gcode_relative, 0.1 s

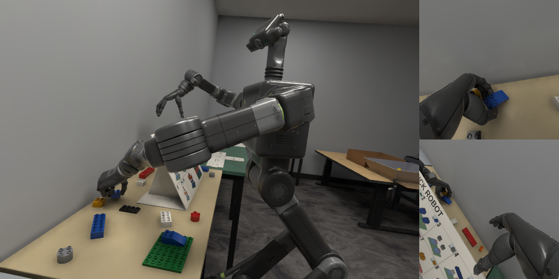R 393 -297 319, -1 0 -100, 97 23 -1, 96, tips 15 -12 123, 21 106 124, 4 106 125, -13 107 122, -28 104 102. L 548 14 35, -1 -44 -90, -100 -2 2, 29, tips 15 -22 124, 23 -69 125, 6 -64 125, -10 -40 65, -21 -39 59. Base. Camera 290 777 390, -10 -98 -16, -99 8 10

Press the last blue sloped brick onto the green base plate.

T2 G91 G1 X-2.7 Y11.2 Z3.8 A0.5 B0.5 C-4.1 S13.1
T2 M100 (thumb) -0.8 3.1 1.6
T2 M100 (index) -0.6 -1.3 0.7
T2 M100 (little) 0.2 0.7 -1.5
